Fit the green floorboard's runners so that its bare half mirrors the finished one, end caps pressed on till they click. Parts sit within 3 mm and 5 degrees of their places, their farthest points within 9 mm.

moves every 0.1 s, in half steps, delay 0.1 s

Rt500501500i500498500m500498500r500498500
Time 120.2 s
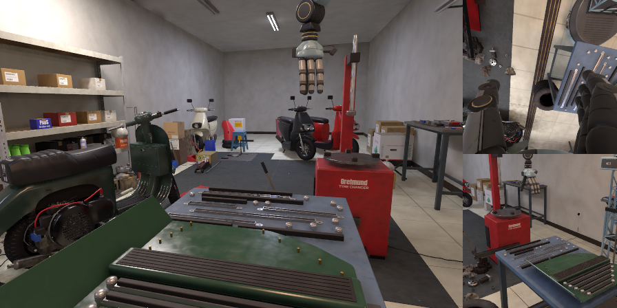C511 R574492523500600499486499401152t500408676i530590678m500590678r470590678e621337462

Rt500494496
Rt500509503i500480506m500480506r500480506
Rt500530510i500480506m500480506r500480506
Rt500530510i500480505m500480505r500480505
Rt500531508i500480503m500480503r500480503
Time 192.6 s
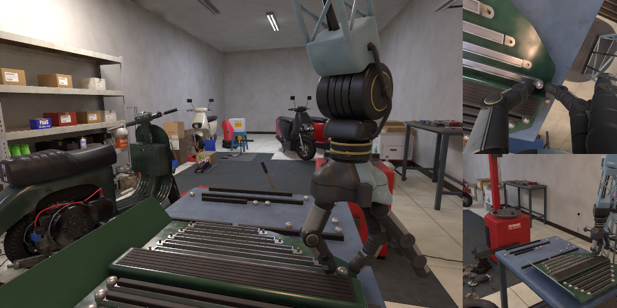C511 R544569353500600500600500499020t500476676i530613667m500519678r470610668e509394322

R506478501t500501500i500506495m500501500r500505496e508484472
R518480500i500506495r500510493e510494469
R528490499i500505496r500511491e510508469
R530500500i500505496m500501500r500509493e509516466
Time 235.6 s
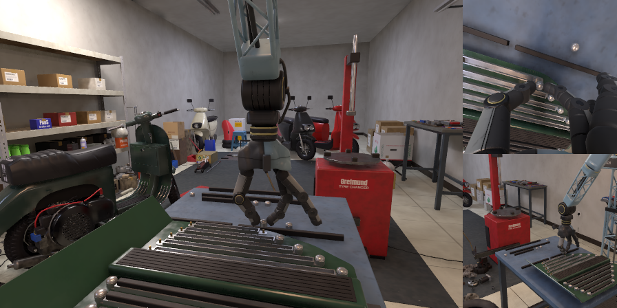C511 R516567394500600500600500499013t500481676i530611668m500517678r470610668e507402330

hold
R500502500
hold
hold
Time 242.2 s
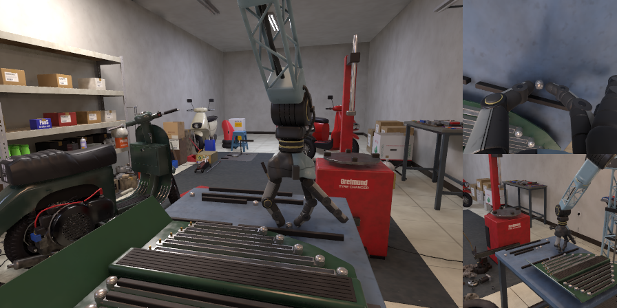C511 R534577413500600500600500499021t500477676i530625657m500521678r470625657e507421343

hold
hold
R500502500t500501500m500498500
Rt500505500m500495500
hold
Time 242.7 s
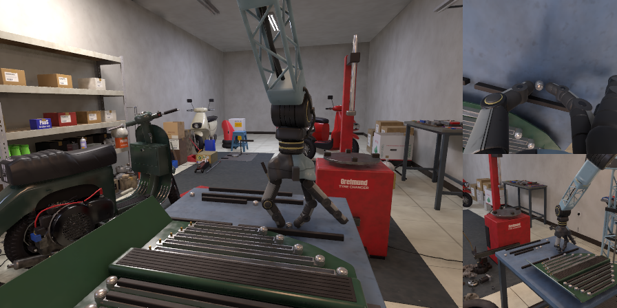C511 R534577413500600500600500499020t500477676i530625657m500521678r470625657e507421343

Rt500505500m500495500
Rt500505500m500495500
Rt500502499i500498502m500496498r500499501
Ri500495505m500495498r500496503
Ri500494505r500495505
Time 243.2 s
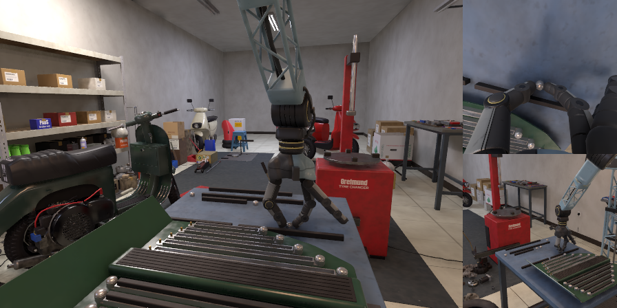C511 R534577413500600500600500499013t500481676i530624657m500517678r470624657e507421343

Ri500495504r500495504
Ri500496503r500493505
Ri500495504r500494505
Ri500494504r500494505
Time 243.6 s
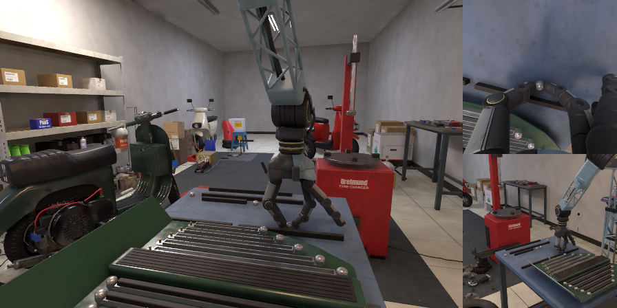C511 R534577413500600500600500499013t500481676i530618663m500517678r470617663e507421343

Rr500495503
Ri500497502r500499500
Ri500498501r500501499
Ri500498501r500499500
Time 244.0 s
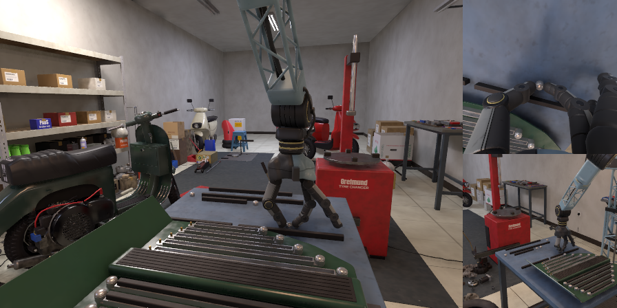C511 R534577413500600500600500499013t500481676i530612667m500517678r470612667e507421343

R500494500
R500482500
R498462499
R493442496e494448490
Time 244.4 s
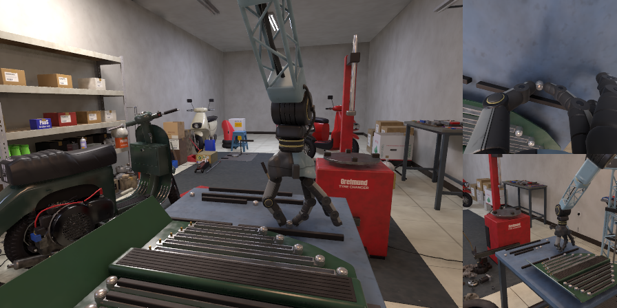C511 R534575413500600500600500499013t500480676i530610668m500517678r470610668e507420343

R481434492e495440479
R465442486
R442460474
R418478463e501450478
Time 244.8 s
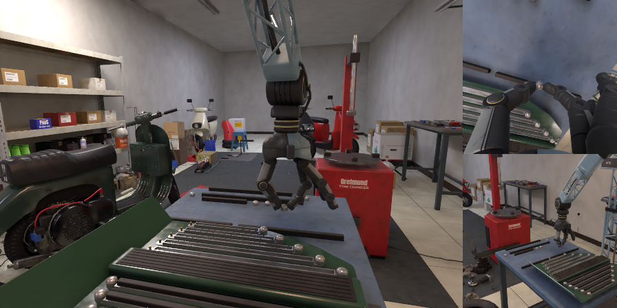C511 R529564411500600500600500499013t500480676i530610668m500517678r470610667e506409339

R401492456e502462474
R394498453e503470472
R392500452e504478471
R390500451e504484475
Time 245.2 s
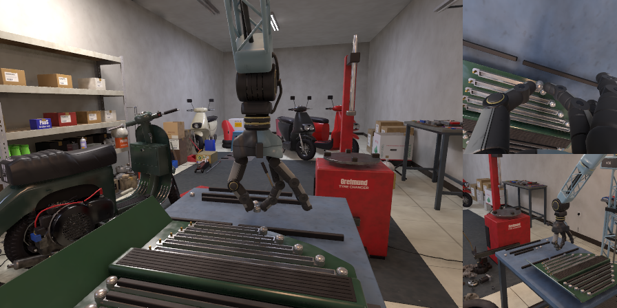C511 R510562402500600500600500499013t500480676i530610668m500517678r470610667e506400335

R390500451e505490473
R392500452e505502473
R394500453e506512467
R392498452
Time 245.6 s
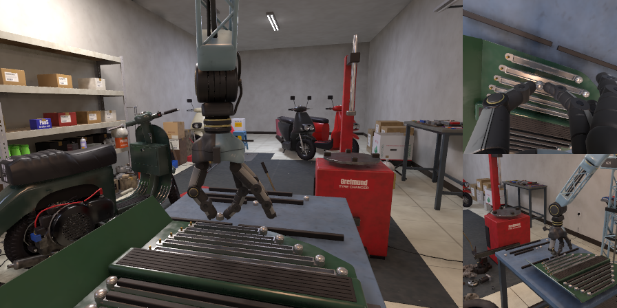C511 R488562393501600500600499499013t500480676i530610668m500517678r470610667e507399329

R395500451
R396500454e508528472
R404500458e509538471
R420502462
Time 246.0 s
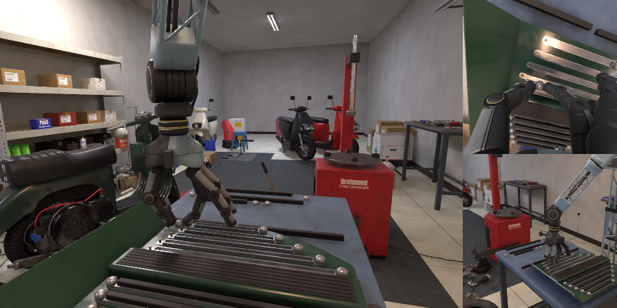C511 R467562383501600500600499499013t500480676i530610668m500517678r470610667e508403323

R440502473
R458498482
R476498490
R489500494
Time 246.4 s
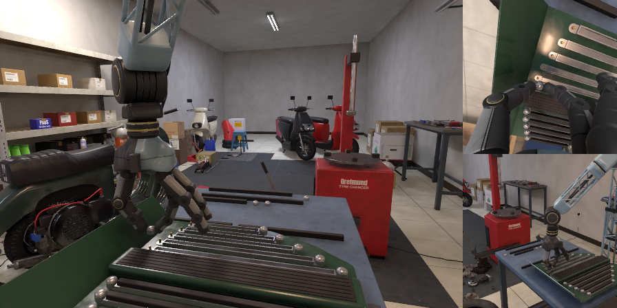C511 R456562378501600500600499498013t500480676i530610668m500517678r470610667e510409320

R496500498499500502500
hold
hold
R502514501
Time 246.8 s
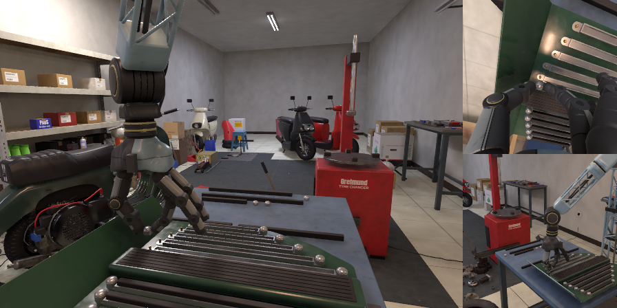C511 R455562378500600500600500498013t500480676i530610668m500517678r470610667e510409320

R502526501
R501534503
R501530503
R502522501
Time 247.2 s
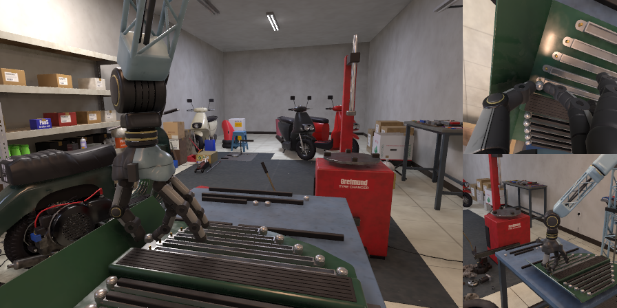C511 R455567378500600500600500499013t500480676i530610668m500517678r470610667e509412321

R502514501
R500508500
hold
R500500500
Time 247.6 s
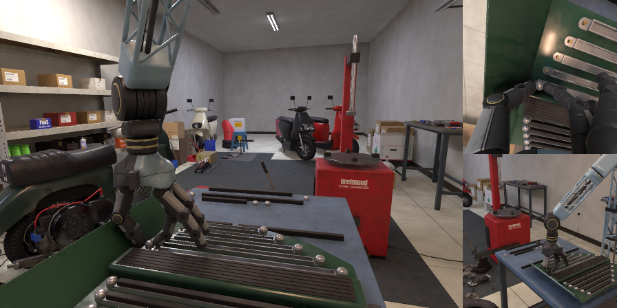C511 R455570378500600500600500499013t500480676i530610668m500517678r470610667e509415323

hold
hold
Rt500501500m500498500
Rt500501500m500499500
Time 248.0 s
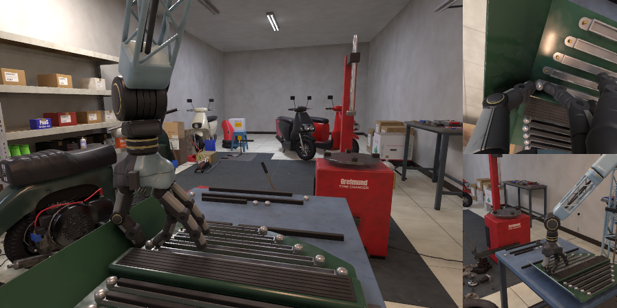C511 R455570378500600500600500499013t500480676i530610668m500517678r470610667e509415323

Rt500499500m500501500
hold
Rt500498500m500502500
hold
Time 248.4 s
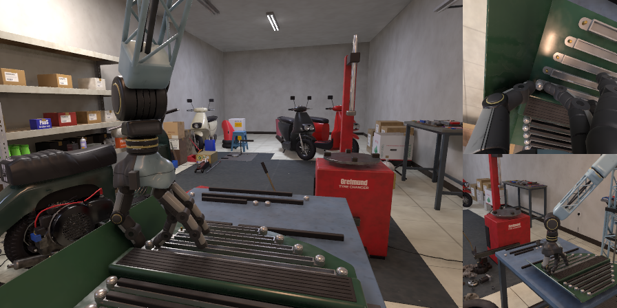C511 R455570378500600500600500499015t500479676i530610668m500518678r470610667e509415323

Rt500498500m500503500
Rt500499500
hold
Rm500501500
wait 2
R500494500
R500482500e501492489
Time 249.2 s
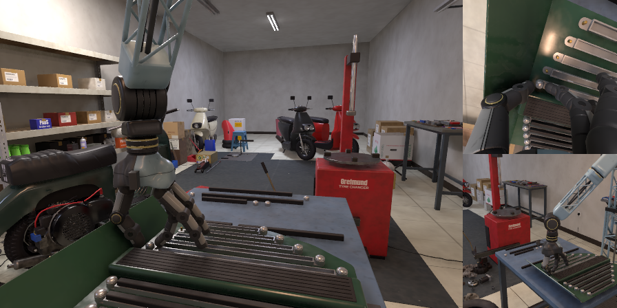C511 R455570378500600500600500499020t500477676i530610668m500520678r470610667e509415323

R506476501i500505497r500505497e502480488
R518480500i500509494r500509494
R526490498i500511492r500510493
R530500500i500509493r500509493
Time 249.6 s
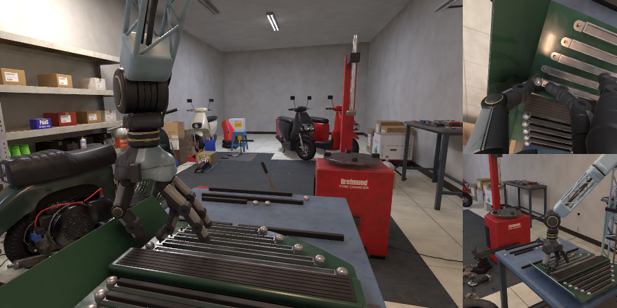C511 R457566378500600500600500499020t500477676i530614665m500520678r470614665e510411321

R521508500i500506495r500506495
R512522499t500499500i500504497r500504496
R504528500r500503498
R502528501i500501499
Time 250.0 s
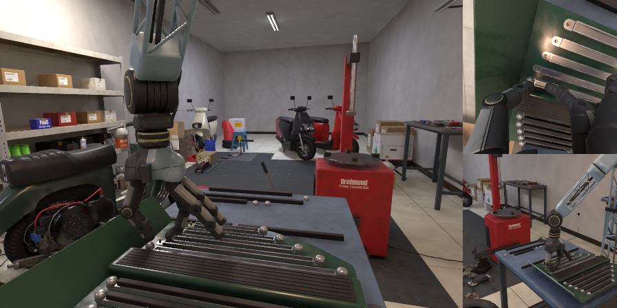C511 R461567378500600500600500499020t500477676i530623658m500520678r470623658e509410321

R504528502
R506528501
Rt500496503
Rt500495504
